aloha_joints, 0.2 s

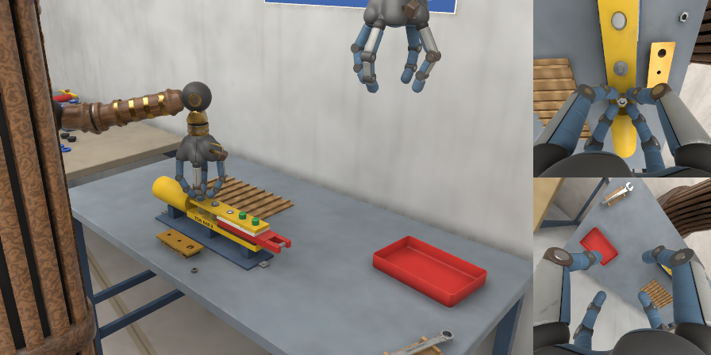R joints 72 88 -84 120 92 -96 -42, 570 -378 525, 0 0 -100, 0 100 0, 102, tips 0 -61 179, 61 0 179, 0 61 179, -61 0 179. L joints 77 29 -113 115 26 -102 88, 472 152 135, 0 1 -100, -73 -68 0, 26, tips 0 23 178, 24 0 179, 0 -23 179, -23 0 179. Torso joints 634. Base. Camera -339 -927 735, 65 65 -38, 71 -71 0
[1.346, 0.500, -1.973, 2.009, 0.461, -1.777, 1.528, 0.14, 0.000, 0.023, 0.178, 0.024, 0.000, 0.179, 0.000, -0.023, 0.179, -0.023, 0.000, 0.179, 1.252, 1.542, -1.462, 2.088, 1.599, -1.679, -0.735, 0.52, 0.000, -0.061, 0.179, 0.061, 0.000, 0.179, 0.000, 0.061, 0.179, -0.061, 0.000, 0.179, 0.634, 0.000, 0.000, 0.000]

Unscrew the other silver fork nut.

[1.246, 0.628, -1.984, 2.010, 0.574, -1.699, 1.194, 0.14, 0.000, 0.023, 0.179, 0.023, 0.000, 0.179, 0.000, -0.023, 0.178, -0.023, 0.000, 0.179, 1.253, 1.542, -1.462, 2.088, 1.599, -1.679, -0.735, 0.52, 0.000, -0.061, 0.179, 0.061, 0.000, 0.179, 0.000, 0.061, 0.179, -0.061, 0.000, 0.179, 0.634, 0.000, 0.000, 0.000]
